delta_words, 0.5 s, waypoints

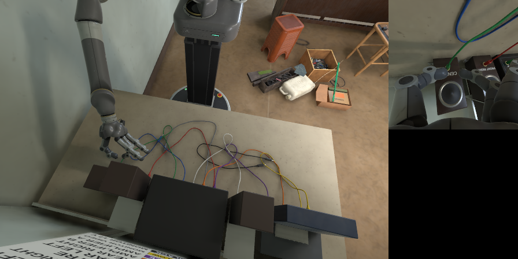R -341 795 241, 11 70 -70, 98 -21 -5, 23, tips 0 -24 158, 30 125 157, 0 22 160, -30 124 158. Base. Camera 863, 0 90 43, 100 0 0

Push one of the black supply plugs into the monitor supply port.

R right 5 up 10 away 20 tipaway 0 close 1t500500500i500500500m500500500r500501500 B500500500
